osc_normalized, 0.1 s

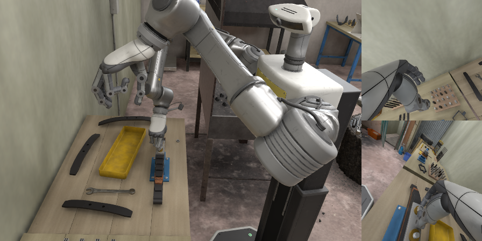R 472 -204 152, 0 1 -100, 38 92 0, 3, tips 17 37 123, 19 65 124, 7 48 68, -11 46 60. L 621 234 623, 0 0 -100, -100 0 0, 49, tips 13 -18 134, 25 -83 135, 6 -83 135, -11 -44 71. Base. Camera 624 850 939, -19 -83 -52, -98 19 5

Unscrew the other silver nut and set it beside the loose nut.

[0.000, 0.000, 0.014, 0.000, 0.000, 0.000, 1.00, 0.000, 0.000, 0.000, 0.000, 0.000, 0.000, 0.000, 0.000, 0.000, 0.000, 0.000, 0.000, 0.000, 0.000, 0.000, 0.000, 0.000, 0.000, 0.05, 0.000, 0.000, 0.000, 0.000, 0.000, 0.000, 0.000, 0.000, 0.000, 0.000, 0.000, 0.000, 0.000, 0.000, 0.000]
